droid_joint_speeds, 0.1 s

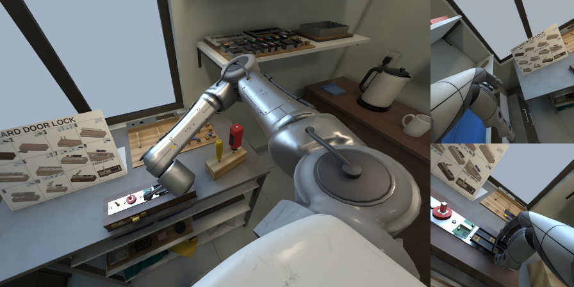R joints 78 47 -97 127 -147 88 -58, 495 -137 83, 9 0 -100, 96 -25 9, 35, tips 14 24 134, 25 75 135, 7 75 135, -11 46 60. L joints -16 86 59 129 95 -95 32, 405 514 466, 0 0 -100, -100 0 0, 104, tips 9 10 133, 25 -112 135, 7 -113 135, -11 -113 131. Torso joints 722. Base. Head -39 46. Camera 116 -48 662, 54 -44 -72, -63 -78 0

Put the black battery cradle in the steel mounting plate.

[0.00, 0.00, 0.00, 0.00, 0.00, 0.00, 0.00, 0.81, 0.003, -0.037, 0.006, 0.007, 0.016, 0.000, -0.007, 0.015, 0.007, 0.000, 0.000, 0.000, 0.00, 0.00, 0.00, 0.00, 0.00, 0.00, 0.00, 0.00, 0.000, 0.000, 0.000, 0.000, 0.000, 0.000, 0.000, 0.000, 0.000, 0.000, 0.000, 0.000, 0.000, 0.000, 0.000, 0.00, 0.00, 0.00]
